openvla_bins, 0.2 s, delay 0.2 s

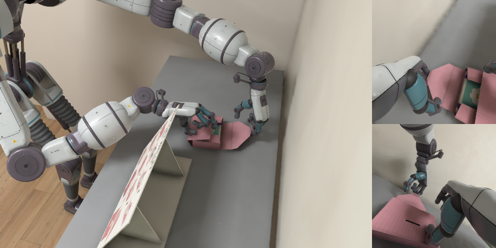R 72 22 1137, 61 70 38, 72 -28 -64, 48, tips 21 8 140, 22 99 146, 8 54 93. L 228 2 1198, -37 51 78, -55 -79 26, 41, tips 22 -17 145, 22 -101 147, 8 -55 93. Base. Camera 886, -2 -72 -69

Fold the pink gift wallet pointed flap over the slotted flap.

128 128 128 128 128 128 111 128 128 128 128 128 128 128 128 128 102 111 125 128 128 128 86 128 128 128 128 129 127 128 128 128 128 128 128
